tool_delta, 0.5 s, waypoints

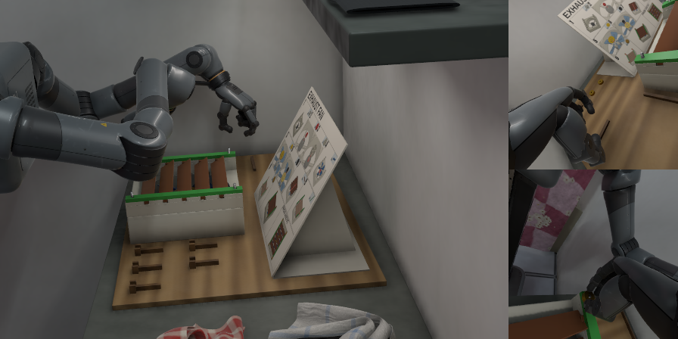R -312 600 1721, -10 99 10, -83 -14 54, 14, tips 17 31 123, 25 61 123, 6 63 124, -13 40 64. L -74 631 1912, -2 100 2, -91 -2 42, 23, tips 17 -19 107, 26 -74 109, 6 -44 75, -13 -41 67. Base. Camera 741, -2 36 93, 100 5 0

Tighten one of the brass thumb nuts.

R501500508501499506496t501503499i500499500m500501500r500500499 L500500500500500500499t500500500i500500500m500500500r500500499 B500500500
